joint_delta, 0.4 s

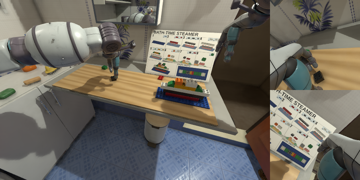R joints 150 53 -99 95 78 -75 50, 852 -297 211, 0 0 -100, 99 -10 0, 85, tips 21 -14 152, 22 130 152, 9 55 93. L joints 131 51 -88 110 54 -94 89, 804 254 74, 4 2 -100, -83 -55 -5, 58, tips 21 -19 153, 33 -97 155, 9 -97 155. Torso joints 273. Base. Head 11 38. Camera 264 18 384, 77 15 -61, 20 -98 0

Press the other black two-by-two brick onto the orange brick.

R499499499500500500500499t500499500i500500500m500500500 L495507497496492504501501t500500500i500500500m500500500 T501 B500500500
